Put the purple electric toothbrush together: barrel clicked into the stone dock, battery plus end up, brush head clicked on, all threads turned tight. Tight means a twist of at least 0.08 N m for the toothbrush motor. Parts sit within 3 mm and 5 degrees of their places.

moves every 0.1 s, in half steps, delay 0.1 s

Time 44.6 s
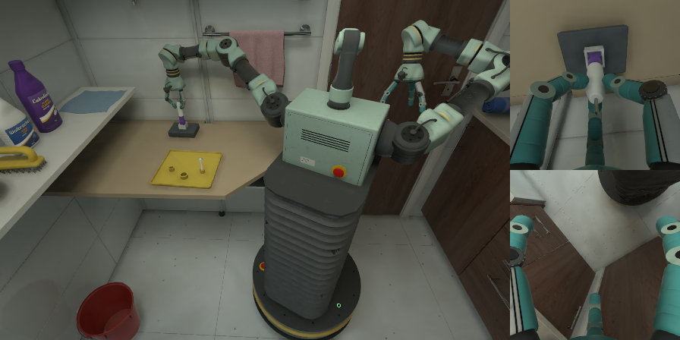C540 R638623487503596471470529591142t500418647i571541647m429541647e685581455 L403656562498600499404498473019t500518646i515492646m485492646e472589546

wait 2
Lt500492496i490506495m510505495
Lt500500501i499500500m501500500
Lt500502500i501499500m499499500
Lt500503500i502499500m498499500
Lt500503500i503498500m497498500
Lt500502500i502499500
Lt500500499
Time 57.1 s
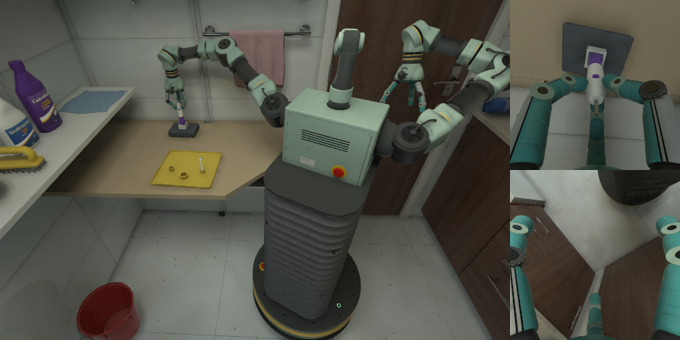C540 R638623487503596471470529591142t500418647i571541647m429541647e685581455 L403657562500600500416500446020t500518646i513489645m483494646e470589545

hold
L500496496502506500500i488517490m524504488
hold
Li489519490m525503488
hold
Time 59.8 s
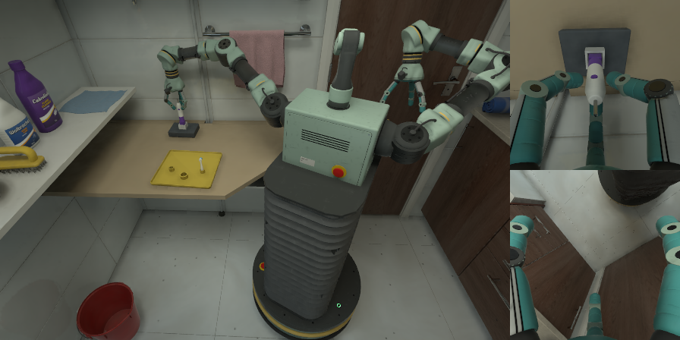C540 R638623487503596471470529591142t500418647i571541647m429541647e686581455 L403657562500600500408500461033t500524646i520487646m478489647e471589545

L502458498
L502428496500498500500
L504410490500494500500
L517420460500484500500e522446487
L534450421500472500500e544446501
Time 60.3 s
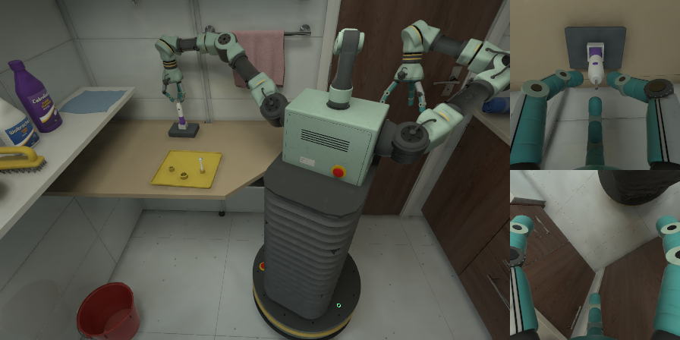C540 R638623487503596471470529591142t500418647i571541647m429541647e686581455 L404643560500600500410500457033t500524646i521488647m479488647e472581542

L549486389500462500500
L557510372500456500500
L559524368500454500500
L558530366498454500500
L558532364498454498500
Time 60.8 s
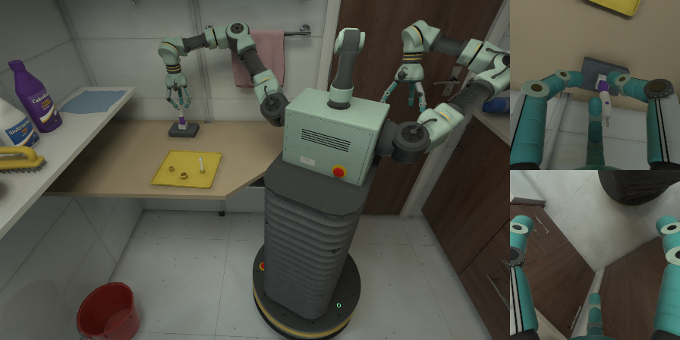C540 R638623487503596471470529591142t500418647i571541647m429541647e686581455 L416644533499600501429500430033t500524646i521488647m479488647e483575545

L558532364498454498500
L558532364500454498500
L558532366498454500500
L559538368498454500500
L557546370498456500500
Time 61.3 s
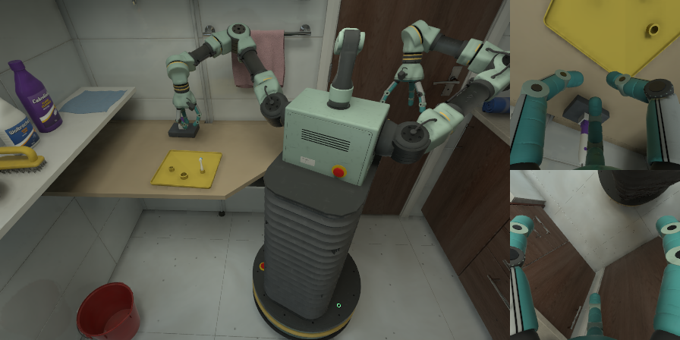C540 R638623487503596471470529591142t500418647i571541647m429541647e685581455 L429653502500600500459500409033t500524646i521488647m479488647e481577545

L555556376500456498500
L549558387500460498500
L538548413498468500500
L526534439498480500500
L515516468498490500500
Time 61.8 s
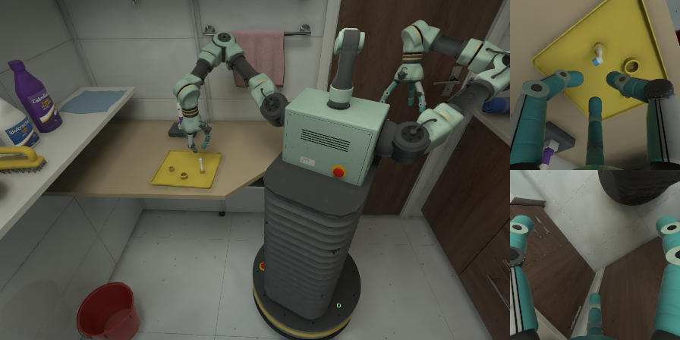C540 R638623487503596471470529591142t500418647i571541647m429541647e685581455 L439665480500600500486500401033t500524646i521488647m479488647e466584540

L508506486
hold
hold
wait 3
L500498498
hold
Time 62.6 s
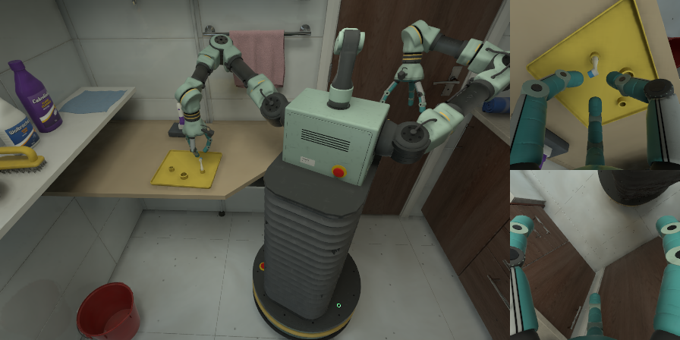C540 R638623487503596471470529591142t500418647i571541647m429541647e685581455 L440666478500600500487500401033t500524646i521488647m479488647e465585539

hold
L500510498
L500526496
L502550496
L500568496
L500578496
L500576496
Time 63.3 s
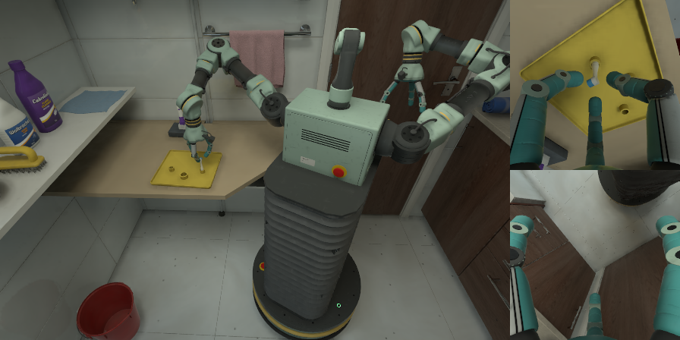C540 R638623487503596471470529591142t500418647i571541647m429541647e685581455 L440676478500600500487500401033t500524646i521488647m479488647e460590538

L502558498
L502540498
L502520498
hold
hold
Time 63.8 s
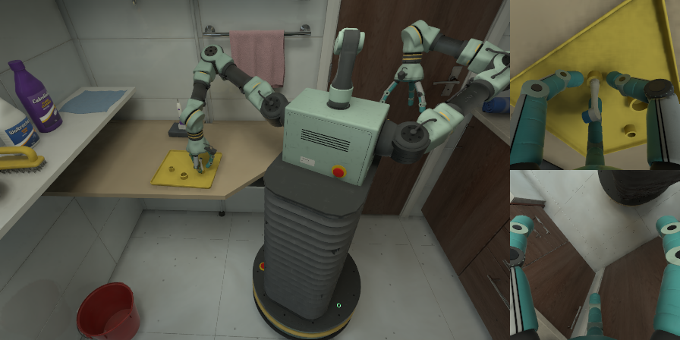C540 R638623487503596471470529591142t500418647i571541647m429541647e686581455 L440687478500600500487500401033t500524646i521488647m479488647e457594536

Lt500497501i496503500m504502500
Lt500496501i495503500
Lt500496500i495503500m504502500
Lt500494500i495503500m505502500
Lt500494500i495503500m504502500
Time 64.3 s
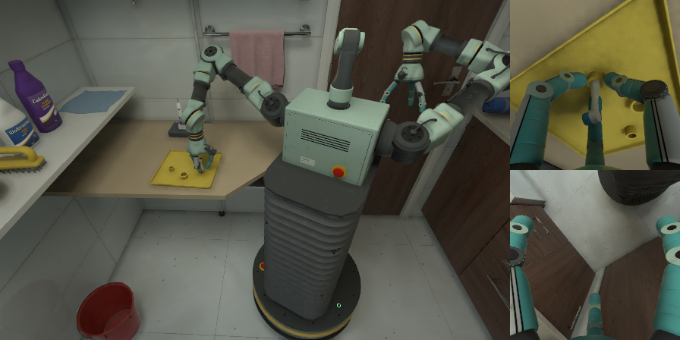C540 R638623487503596471470529591142t500418647i571541647m429541647e685581455 L440687478500600500487500401024t500521647i517490647m482490647e457594536

Lt500495500i495503500m504503500
Lt500494500i495503500m505503500
Lt500494500i494503500
Lt500495500i494503500m505503500
Lt500497498i496503497m503502498
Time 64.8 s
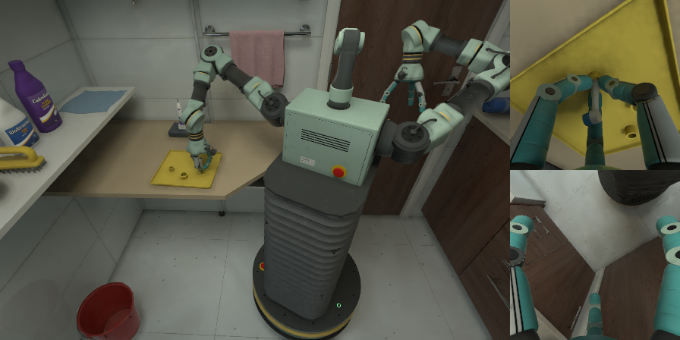C540 R638623487503596471470529591142t500418647i571541647m429541647e685581455 L440687478500600500487500401009t500512647i510494648m488493647e457594536

Lt500493496i490506493m510506494
Lt500488493i484509489m515509490
L500496496t500487492i482510488m517509489
L500484496t500487493i483510489m516509490
L500470498
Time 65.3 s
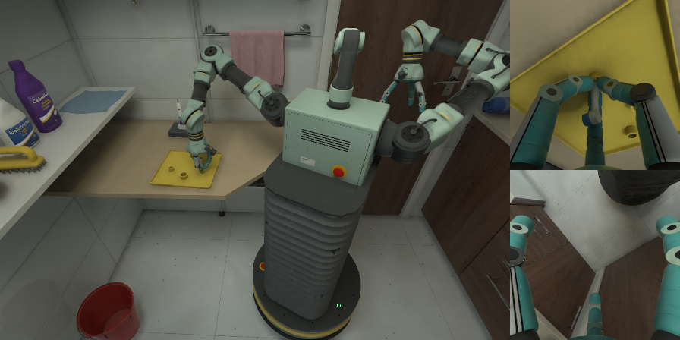C540 R638623487503596471470529591142t500418647i571541647m429541647e685581455 L440687478500600500487500401006t500510646i509495647m489494646e457594536

L500444498t500488494
L502428498
L502430498
L502446498
L500470498
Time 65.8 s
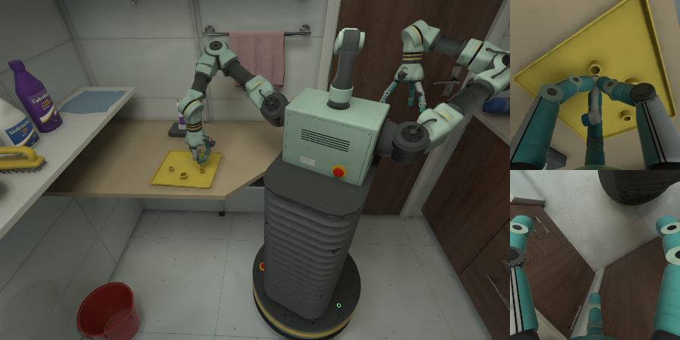C540 R638623487503596471470529591142t500418647i571541647m429541647e685581455 L440674478500600500487500401006t500511646i509495647m490494646e462588538

L498486496
hold
hold
hold
L496488510500484500500
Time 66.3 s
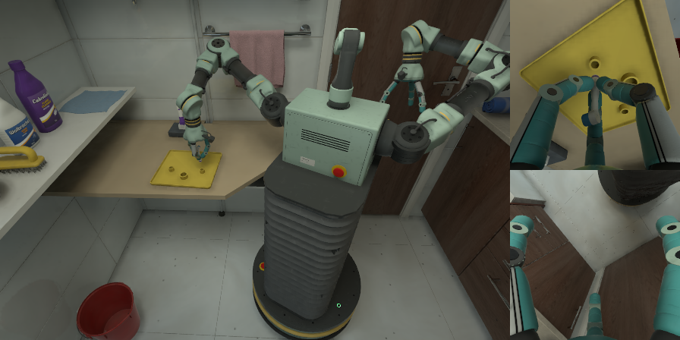C540 R638623487503596471470529591142t500418647i571541647m429541647e685581455 L439672478500600500487500401006t500511646i509495647m490494646e462588539

L489476526500466500500e532468509
L479460549500440500500e552448513
L472448563500420500500
L466440571500408500500
L466438573500404500500
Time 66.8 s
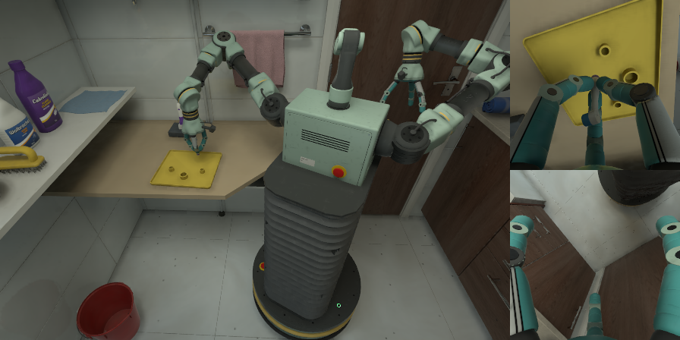C540 R638623487503596471470529591142t500418647i571541647m429541647e685581455 L435665488500600500527500404006t500511646i509495647m490494646e473578541

L466440573500404500500
L466440573500404500500
L466440575500404500500
L466438575500402500500
L466438575500400502500
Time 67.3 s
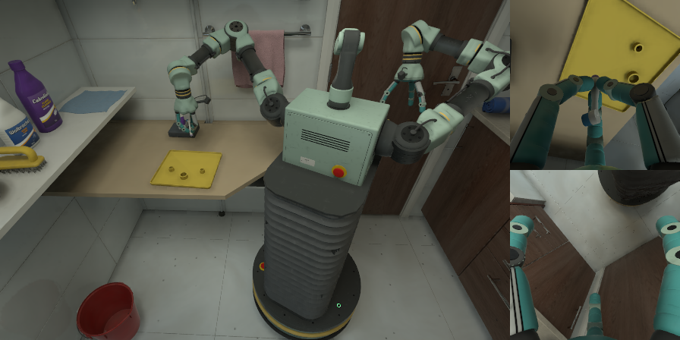C540 R638623487503596471470529591142t500418647i571541647m429541647e685581455 L427651505501600499585499448006t500511646i509495647m490494646e483572543

L466438575500400502500
L464440577502400502500
L464442579502400500500i483509489m515510490
L462448581500400500500
L460460585500400500500
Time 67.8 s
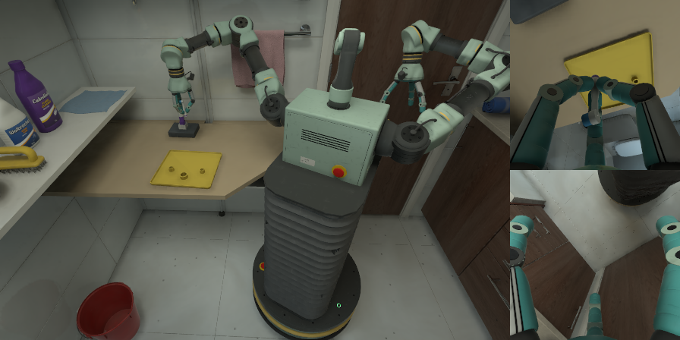C540 R638623487503596471470529591142t500418647i571541647m429541647e685581455 L419638524501600499597499523006t500511646i509495647m489494646e485569542

L458472589500398502500
L458484593500398502500
L456492593500398502500
L458500593500400502500
L458506589500402502500
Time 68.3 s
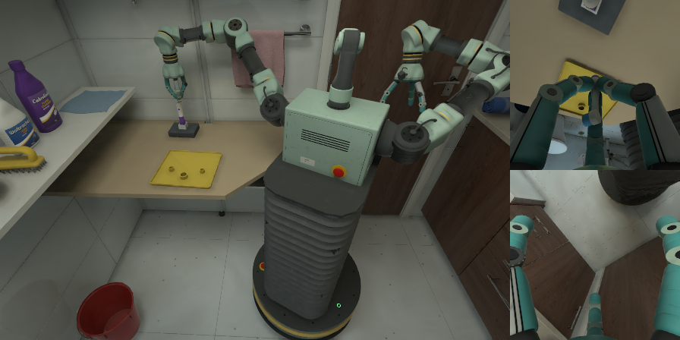C540 R638623487503596471470529591142t500418647i571541647m429541647e685581455 L409634545501600498553501585006t500511646i509495647m489494646e477573541

L462512583502410502500
L470516567502432502500
L479516547502456500500
L489510522
L496502506502492500500
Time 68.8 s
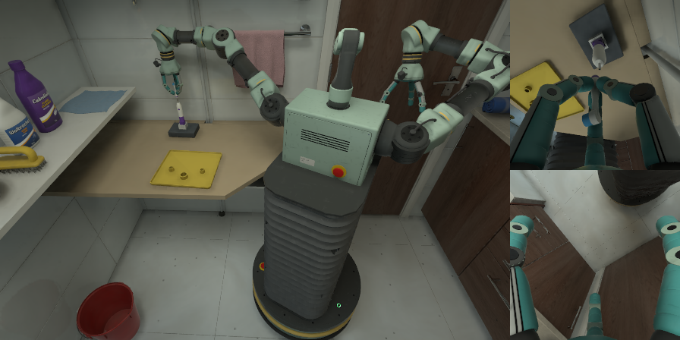C540 R638623487503596471470529591142t500418647i571541647m429541647e686581455 L402637561501600499500501600006t500511646i509495647m489494646e467581539

hold
hold
hold
hold
L502502498500500502500
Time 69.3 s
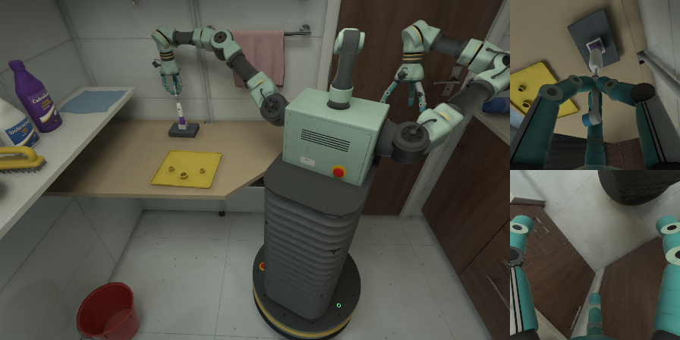C540 R638623487503596471470529591142t500418647i571541647m429541647e686581455 L402638562501600499499501600006t500511646i509495647m489494646e467581539

L504508498502500502500
L504510498
L504510498
L502510498
L500512498
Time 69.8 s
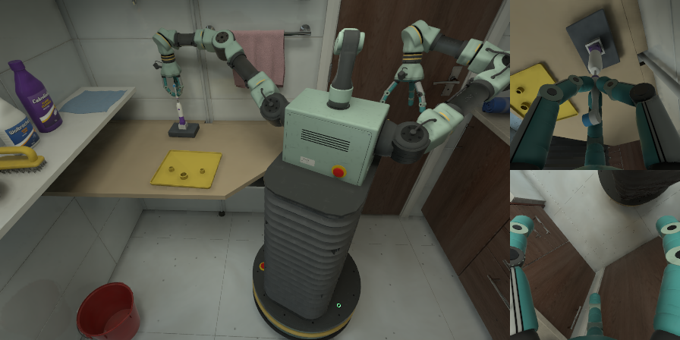C540 R638623487503596471470529591142t500418647i571541647m429541647e686581455 L402640562500600500499500600006t500511646i509495647m489494646e469582541

L500518496
L502522496e502508506
L502526496
L502528496
hold
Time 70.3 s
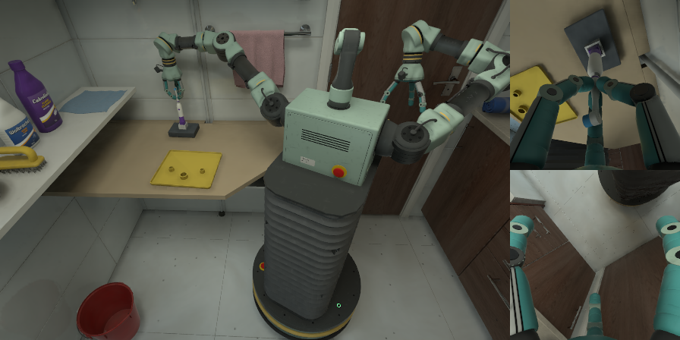C540 R638623487502596471470529591142t500418647i571541647m429541647e685581455 L403644562500600500499500600006t500511646i509495646m489494646e469583542

hold
L500508496
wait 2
L498502498
L496496498
L496494498
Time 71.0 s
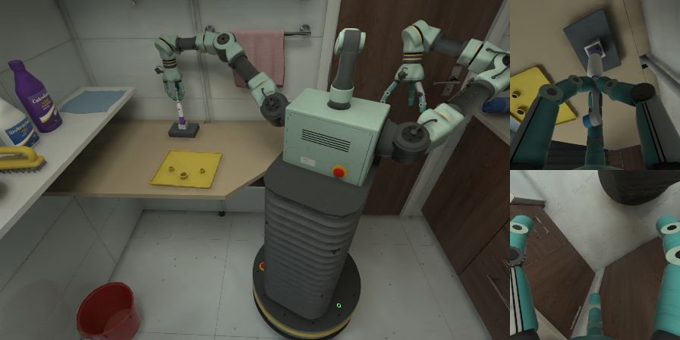C540 R638623487503596471470529591142t500418647i571541647m429541647e685581455 L403645562500600500499500600006t500511646i509495646m489494646e469584542

hold
L502494496
hold
hold
hold
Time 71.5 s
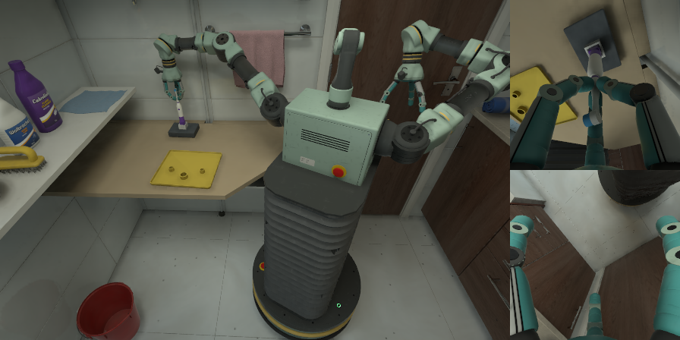C540 R638623487503596471470529591142t500418647i571541647m429541647e686581455 L402645562500600500499500600006t500511646i509495646m489494646e469583542

L500496498
Lt500491495i487506493m512507493
Lt500497499i496502498m504502498
L502498496t500501500i501500500m499500500
Lt500502500i502499500m498499500
Lt500503500i502499500m497499500
Lt500504500i503498500m497498500
Lt500512500i511493500m490494500
Lt500511500i511493500m492495500
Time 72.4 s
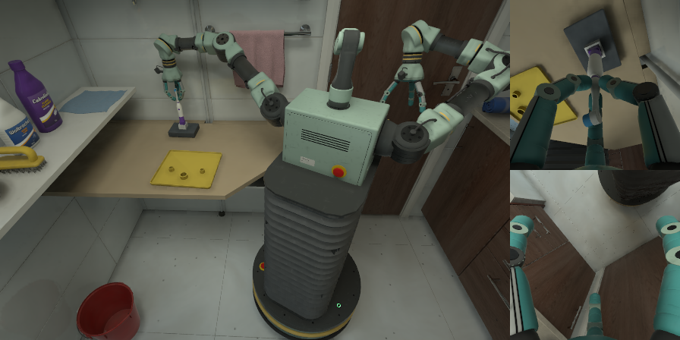C540 R638623487503596471470529591142t500418647i571541647m429541647e686581455 L402645562500600500499500600013t500515647i512493647m486493646e469583542

Li509495500m494496500
Lt500503500
hold
hold
L500494498t500504500i503498500m496498500
L500482498t500512500i510494500m489494500
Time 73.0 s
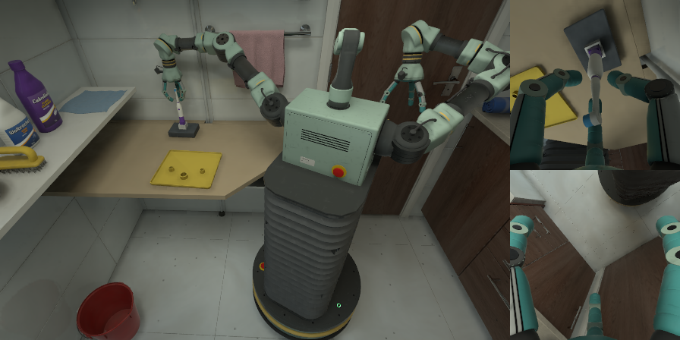C540 R638623487503596471470529591142t500418647i571541647m429541647e686581455 L402645562500600500499500600035t500526647i523487647m478488646e469583542

L500468496t500517500i514492500m485491500
L502442496t500513500
L502422496
L502406496
L506404492
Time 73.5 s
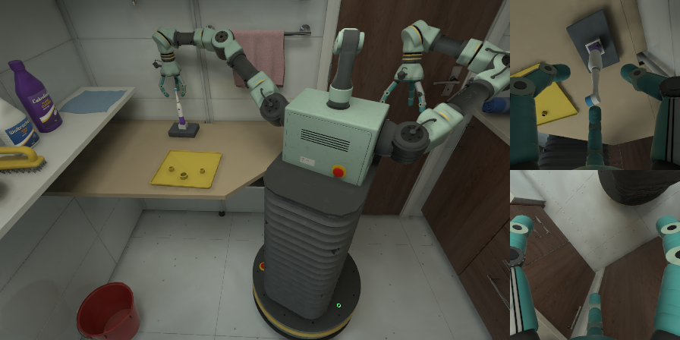C540 R638623487503596471470529591142t500418647i571541647m429541647e686581455 L402637562500600500499500600069t500543647i536479647m463479647e468580539

L522412481
L539422467
L557434454e570438502
L563444448e578442504
L555460457e566456504
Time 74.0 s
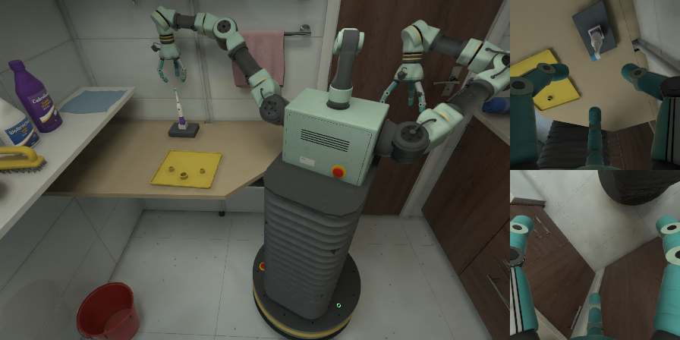C540 R638623487503596471470529591142t500418647i571541647m429541647e686581455 L410617556500600500499500600070t500543647i537479647m462478646e478565535

L539474467
L520486481
hold
hold
hold
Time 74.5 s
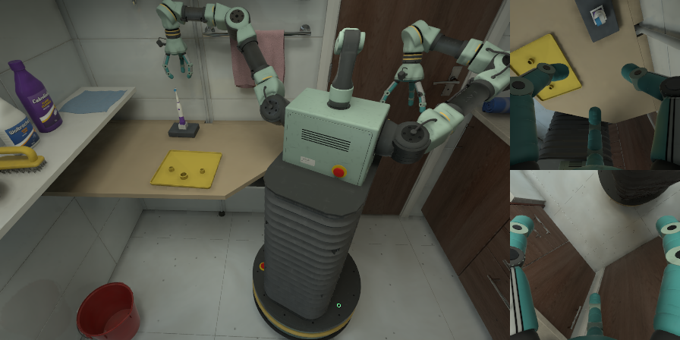C540 R638623487503596471470529591142t500418647i571541647m429541647e685581455 L416612551500600500499500600070t500543647i537479647m462478646e483562535

hold
L502496496
hold
hold
L502496496
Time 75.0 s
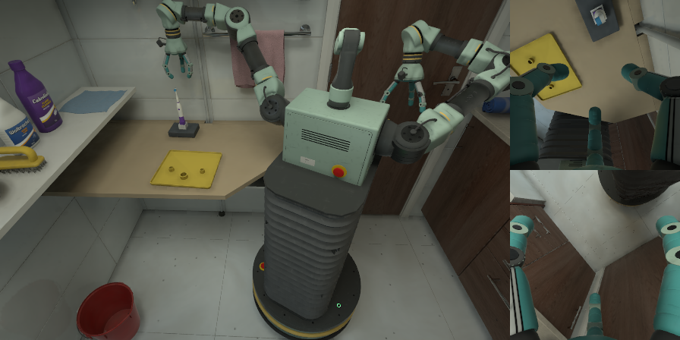C540 R638623487503596471470529591142t500418647i571541647m429541647e686581455 L416612551500600500499500600070t500543647i537479647m462478646e483561535

L502496496
hold
hold
hold
hold
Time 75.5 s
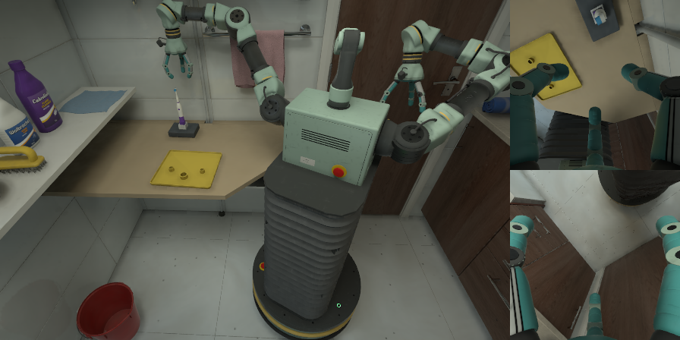C540 R638623487503596471470529591142t500418647i571541647m429541647e686581455 L416612551500600500499500600070t500543647i537479647m462478646e484561535

done
